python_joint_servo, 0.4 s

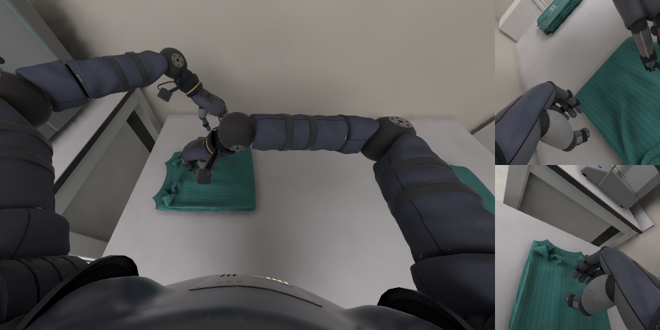R joints 81 9 -85 111 62 -60 32, 375 170 138, 2 8 -100, 28 96 8, 26, tips 15 27 124, 21 67 125, 4 67 125, -12 68 122, -27 70 109. L joints 100 41 -106 81 128 -66 -67, 560 169 137, 1 8 -100, 11 99 9, 26, tips 15 -26 124, 21 -68 125, 4 -67 125, -12 -68 122, -28 -69 109. Torso joints 562. Base. Head 6 54. Camera 123 7 543, 58 6 -81, 10 -100 0
right.servo_j([1.413, 0.155, -1.488, 1.932, 1.083, -1.039, 0.556])
right.gripper.move(0.026)
right.move_thumb(0.015, 0.027, 0.124)
right.move_index(0.021, 0.067, 0.125)
right.move_middle(0.004, 0.067, 0.125)
right.move_ring(-0.012, 0.068, 0.122)
right.move_little(-0.027, 0.070, 0.109)
left.servo_j([1.743, 0.718, -1.851, 1.409, 2.240, -1.160, -1.163])
left.gripper.move(0.026)
left.move_thumb(0.015, -0.026, 0.124)
left.move_index(0.021, -0.068, 0.125)
left.move_middle(0.004, -0.067, 0.125)
left.move_ring(-0.012, -0.068, 0.122)
left.move_little(-0.028, -0.069, 0.109)
torso.move(0.562)
base.move(0.000, 0.000, 0.000)
head.move(0.097, 0.948)

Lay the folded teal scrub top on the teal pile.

right.gripper.move(0.025)
left.servo_j([1.744, 0.718, -1.851, 1.410, 2.240, -1.161, -1.161])
left.gripper.move(0.027)
left.move_middle(0.004, -0.068, 0.125)
base.move(0.000, 0.000, -0.223)
head.move(0.095, 0.948)
